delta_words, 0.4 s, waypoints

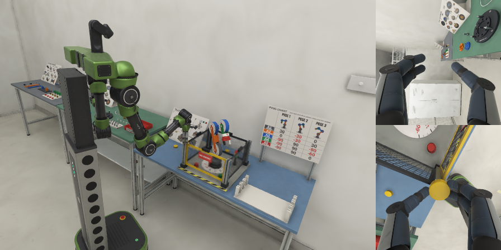R 35 816 1514, 4 100 -3, -11 -2 -99, 31, tips 0 -24 145, 12 24 146, -12 24 146. L -765 666 1905, -42 7 90, 3 100 -7, 49, tips 0 34 146, 12 -33 146, -12 -32 146. Base. Camera 1842, 3 41 91, 100 -6 0

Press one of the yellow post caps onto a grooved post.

R down 1 tipaway 0 open 9t500496500i500504500m500504500 L right 0 close 1t500500500i500500500m500500500 B500500500
